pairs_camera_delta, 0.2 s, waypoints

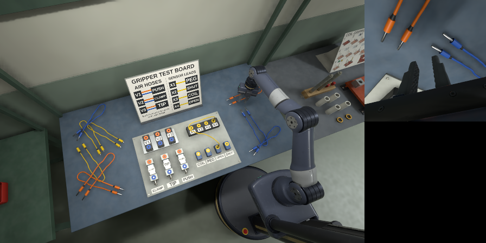R 383 -134 1149, -9 58 81, 98 21 -5, 25. Base. Camera 1086, 3 -39 -92

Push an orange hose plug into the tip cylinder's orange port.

position x=+9 y=-8 z=+4 rotation rx=-9.1 ry=+1.6 rz=+12.0
